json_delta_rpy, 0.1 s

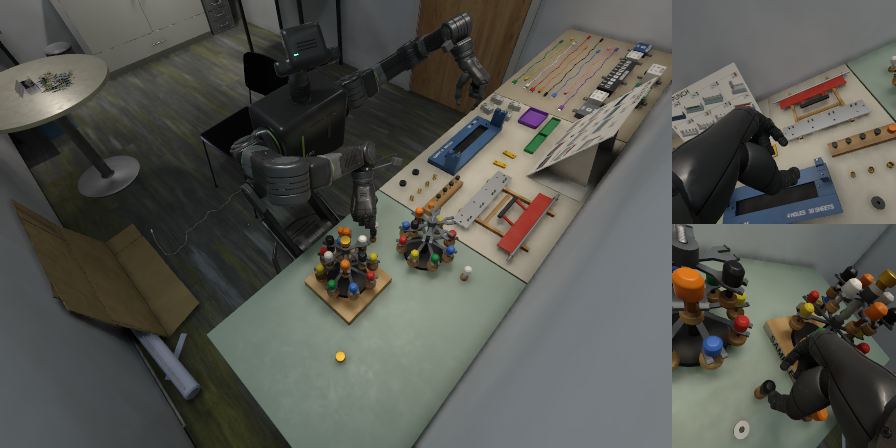R 407 -68 99, 12 10 -99, 62 -78 0, 19, tips 15 23 124, 15 71 126, 6 43 74, -10 40 66, -21 39 60. L 399 403 278, 3 -20 -98, -99 -15 0, 19, tips 15 -23 125, 15 -71 126, 6 -43 74, -10 -41 66, -21 -39 60. Base. Camera 788 -553 913, -46 40 -80, 71 70 -6

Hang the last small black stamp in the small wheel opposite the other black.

{}
